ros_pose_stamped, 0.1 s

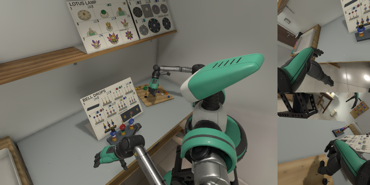R 405 -459 89, 2 0 -100, -6 100 0, 20, tips 17 22 106, 17 71 108, 6 43 74, -10 41 66, -22 39 59. L 415 299 231, -1 0 -100, -100 0 1, 96, tips 15 12 123, 21 -106 124, 4 -106 125, -13 -107 122, -28 -104 102. Base. Camera 180 654 883, 26 -78 -56, -95 -31 0
right_pose: {position: {x: 0.4050, y: -0.4590, z: 0.0893}, orientation: {x: -0.031, y: 0.999, z: 0.000, w: 0.008}}
right_gripper: {position: 0.0204}
right_thumb: {thumb_x: 0.0170, thumb_y: 0.0219, thumb_z: 0.1064}
right_index: {index_x: 0.0167, index_y: 0.0713, index_z: 0.1080}
right_middle: {middle_x: 0.0062, middle_y: 0.0432, middle_z: 0.0742}
right_ring: {ring_x: -0.0097, ring_y: 0.0406, ring_z: 0.0657}
right_little: {little_x: -0.0216, little_y: 0.0393, little_z: 0.0594}
left_pose: {position: {x: 0.4149, y: 0.2988, z: 0.2314}, orientation: {x: 0.707, y: -0.707, z: -0.004, w: 0.001}}
left_gripper: {position: 0.0960}
left_thumb: {thumb_x: 0.0151, thumb_y: 0.0120, thumb_z: 0.1231}
left_index: {index_x: 0.0211, index_y: -0.1057, index_z: 0.1242}
left_middle: {middle_x: 0.0040, middle_y: -0.1062, middle_z: 0.1253}
left_ring: {ring_x: -0.0125, ring_y: -0.1069, ring_z: 0.1216}
left_little: {little_x: -0.0281, little_y: -0.1044, little_z: 0.1022}
base: {forward: 0.0000, left: 0.0000, turn_left: 0.000}

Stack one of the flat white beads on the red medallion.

right_pose: {position: {x: 0.3910, y: -0.5042, z: 0.0799}, orientation: {x: -0.114, y: 0.993, z: -0.007, w: 0.005}}
right_gripper: {position: 0.0206}
right_thumb: {thumb_x: 0.0171, thumb_y: 0.0220, thumb_z: 0.1064}
right_index: {index_x: 0.0166, index_y: 0.0714, index_z: 0.1079}
right_middle: {middle_x: 0.0063, middle_y: 0.0432, middle_z: 0.0743}
right_ring: {ring_x: -0.0098, ring_y: 0.0406, ring_z: 0.0658}
right_little: {little_x: -0.0215, little_y: 0.0393, little_z: 0.0595}
left_pose: {position: {x: 0.4150, y: 0.2988, z: 0.2313}, orientation: {x: 0.707, y: -0.707, z: -0.004, w: 0.001}}
